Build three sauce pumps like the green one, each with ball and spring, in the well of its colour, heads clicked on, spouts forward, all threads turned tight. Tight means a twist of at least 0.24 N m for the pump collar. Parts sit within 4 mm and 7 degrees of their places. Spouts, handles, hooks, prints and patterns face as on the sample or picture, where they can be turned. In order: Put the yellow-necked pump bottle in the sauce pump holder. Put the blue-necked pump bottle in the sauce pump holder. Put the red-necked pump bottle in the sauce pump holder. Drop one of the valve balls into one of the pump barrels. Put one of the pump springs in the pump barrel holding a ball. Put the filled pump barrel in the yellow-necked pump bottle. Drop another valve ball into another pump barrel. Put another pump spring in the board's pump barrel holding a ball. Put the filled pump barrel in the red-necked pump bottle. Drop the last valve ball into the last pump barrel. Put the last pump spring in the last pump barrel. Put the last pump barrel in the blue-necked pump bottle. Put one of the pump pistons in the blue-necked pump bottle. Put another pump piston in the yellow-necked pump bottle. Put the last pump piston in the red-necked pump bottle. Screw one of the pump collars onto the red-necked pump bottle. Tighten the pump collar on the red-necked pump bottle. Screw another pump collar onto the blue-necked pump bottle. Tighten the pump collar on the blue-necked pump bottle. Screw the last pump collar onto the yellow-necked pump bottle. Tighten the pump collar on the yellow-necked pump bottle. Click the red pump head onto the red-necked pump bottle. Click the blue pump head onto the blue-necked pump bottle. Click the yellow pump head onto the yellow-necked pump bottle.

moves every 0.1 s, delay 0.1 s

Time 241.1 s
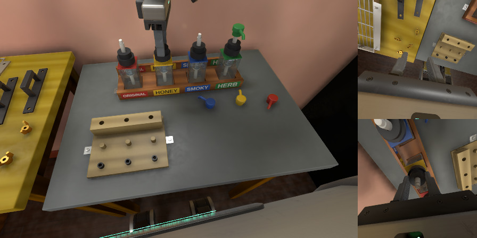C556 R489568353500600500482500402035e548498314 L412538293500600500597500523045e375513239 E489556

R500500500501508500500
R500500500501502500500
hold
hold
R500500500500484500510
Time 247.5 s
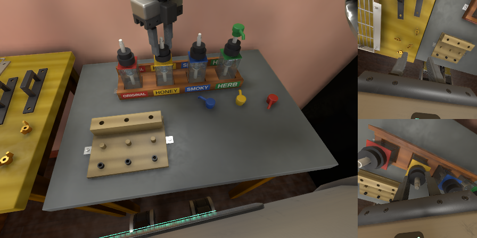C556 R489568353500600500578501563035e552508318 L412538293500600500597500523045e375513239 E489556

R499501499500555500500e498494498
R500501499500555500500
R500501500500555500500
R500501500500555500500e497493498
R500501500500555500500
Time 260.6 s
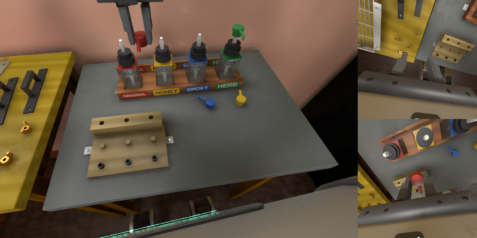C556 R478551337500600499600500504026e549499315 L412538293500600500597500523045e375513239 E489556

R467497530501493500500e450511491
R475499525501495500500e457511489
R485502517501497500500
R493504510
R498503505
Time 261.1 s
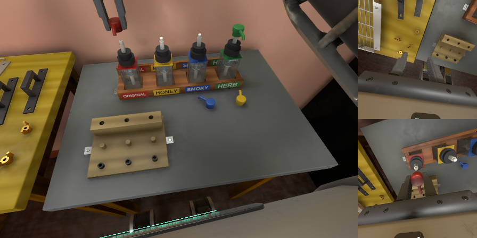C556 R464550348500600500599500514026e525504310 L412538293500600500597500523045e375513239 E489556

hold
R500500501
hold
hold
R500508500
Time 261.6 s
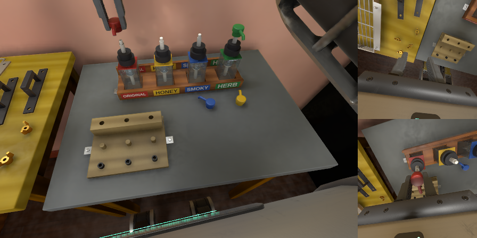C556 R463551349500600500599500514026e523505310 L412538293500600500597500523045e375513239 E489556

R500514501500499500500
R500515501
R500511501
R500507500
hold
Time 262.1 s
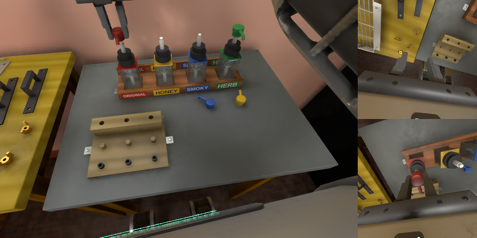C556 R463557350500600500599500515026e524508311 L412538293500600500597500523045e375513239 E489556

hold
hold
R500501500
R500502500
R500504500
R500506500
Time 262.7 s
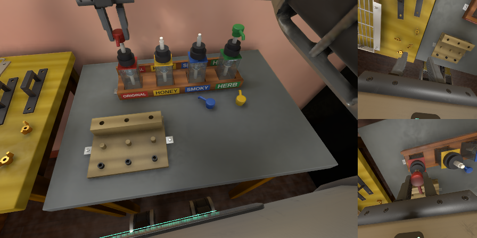C556 R463558350500600500599500515026e524508311 L412538293500600500597500523045e375513239 E489556

R500509500
R500513500
R500514501
R500516501
R500516501
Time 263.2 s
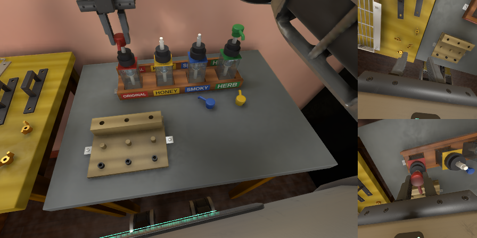C556 R463560350500600501599500515026e525510312 L412538293500600500597500523045e374513239 E489556

R500519501
hold
R500518501
R500510501
R500502501
R499500501
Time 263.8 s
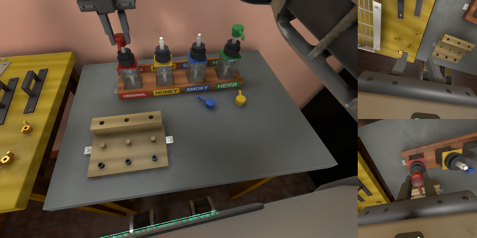C556 R463560350500600501599500515026e525510312 L412538293500600500597500523045e374513239 E489556

hold
R500500500
R500500500
hold
R500500500500500500512
hold
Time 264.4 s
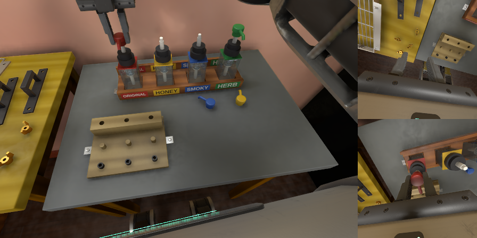C556 R463560350500600500599500515026e524510312 L412538293500600500597500523045e375513239 E489556

hold
hold
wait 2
R500489500
R501477500e496487494
R506469498500499500500e501482496
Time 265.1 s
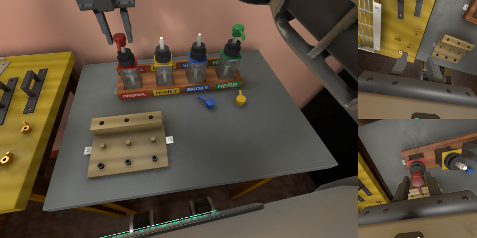C556 R463557350500600500599500515038e524507311 L412538293500600500597500523045e375513239 E489556

R514470496500497500500e515481500
R527483493500493500500
R538499489500490500500
R544514487500489500500
R546523486499489500500
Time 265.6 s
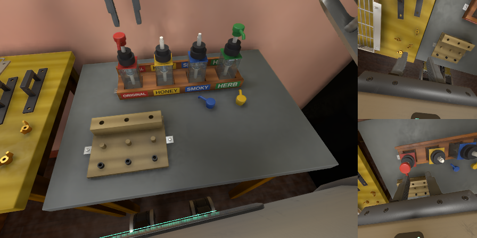C556 R474547347500600501597500524038e537501313 L412538293500600500597500523045e375513239 E489556

R545530486499489500500e554508506
R544533486499488500500
R543535486499489500500
R541536488500490500500
R540537488500490499500
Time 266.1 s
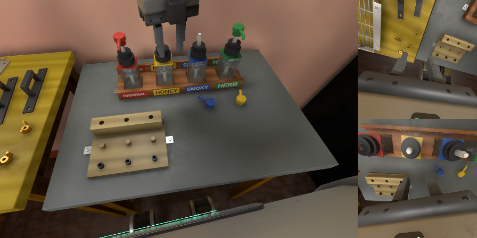C556 R500565339499600500589500545038e571507316 L412538293500600500597500523045e375513239 E489556

R539538488499490499500e537516493
R537539489499490500500e535515491
R535539490500491500500
R529535491500493500500
R522529493500495500500
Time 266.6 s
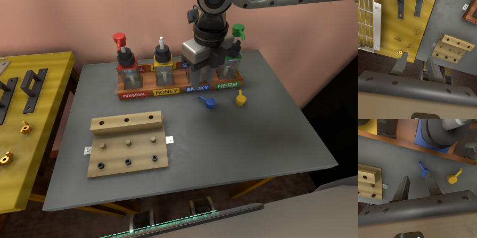C556 R520586333500600500580500560038e589517312 L412538293500600500597500523045e374513239 E489556

R513521496500496499500
R507513498
R503506499
hold
hold
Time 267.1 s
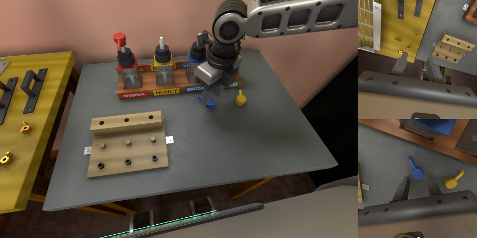C556 R525594331500600500577500564038e591520311 L412538293500600500597500523045e375513239 E489556

hold
R500510501
R500519502
R500519501
R500513500
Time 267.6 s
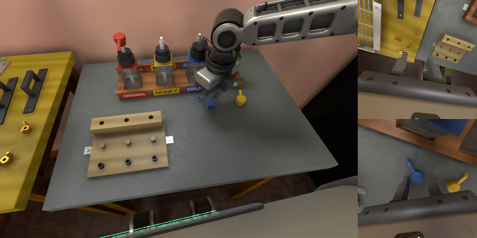C556 R525599332501600500577500564038e591522311 L412538293500600500597500523045e375513239 E489556

R500507500500500501500
hold
R500500500
hold
R500500500500500500462
hold
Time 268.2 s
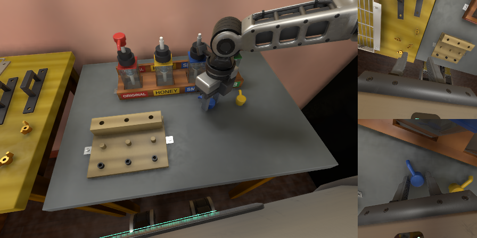C556 R525602332500600500577500564038e591524311 L412538293500600500597500523045e375513239 E489556

hold
hold
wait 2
R500489500
R500477500e501485498
R500463500e503479496
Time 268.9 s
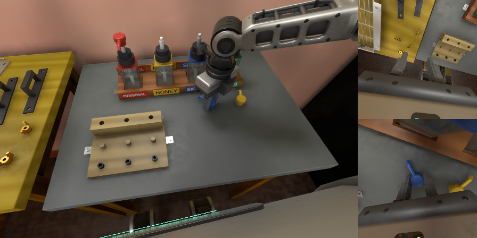C556 R525598332500600500577500564027e591521311 L412538293500600500597500523045e375513239 E489556

R500454500
R500448500
R499447500500499499500
R497448503500492499500
R495450506500482500500
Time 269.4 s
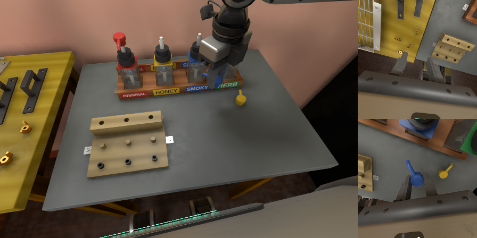C556 R525573332500600500576500565027e592510308 L412538293500600500597500523045e375513239 E489556

R492457510500470500500e490483501
R490465513500461500500e485486504
R489475515500457500500e484492506
R490482515500456500500
R491487515500455500500
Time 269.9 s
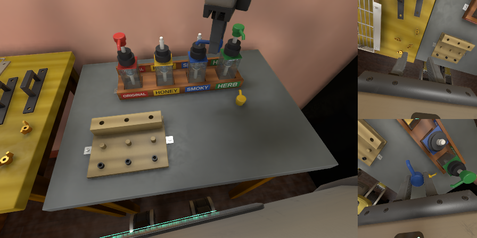C556 R521554337500600500531500595027e587505309 L412538293500600500597500523045e375513239 E489556

R491491516500455500500
R492494517500456500500
R494495517501456500500e487500505
R495496517501455500500e489500504
R496497517501455500500e488502505
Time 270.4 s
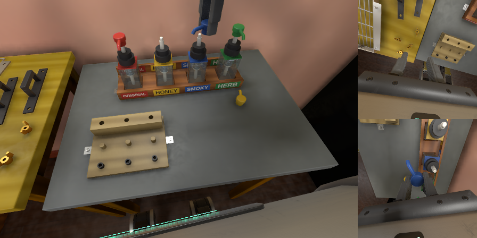C556 R516549347500600500444500583027e578506313 L412538293500600500597500523045e375513239 E489556

R496500517500456500500e489504505
R497502517500458500500e489505505
R498503515500464500500e491505504
R499504512500471500500e494504502
R500504508500480500500
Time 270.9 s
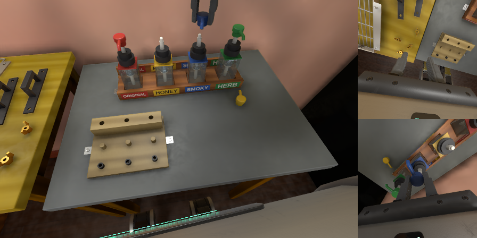C556 R515550355500600500404500529027e573508316 L412538293500600500597500523045e375513239 E489556

R500504505501488500500
R500502503501494500500
hold
hold
hold
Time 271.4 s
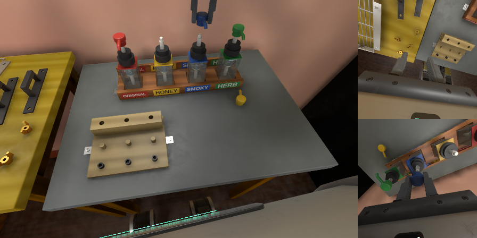C556 R515551357500600500400500508027e572509316 L412538293500600500597500523045e375513239 E489556

R500506499
R499513499
R499515500499500500500
R500512500
R500506500
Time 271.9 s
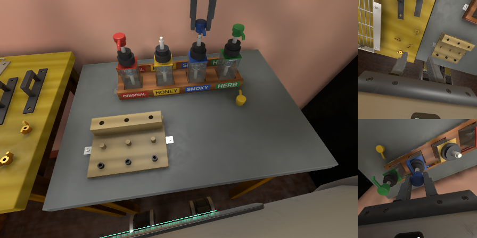C556 R514556357500600499400500508027e573512317 L412538293500600500597500523045e375513239 E489556

hold
hold
R500502500
R500503500
R500505500
R500506500
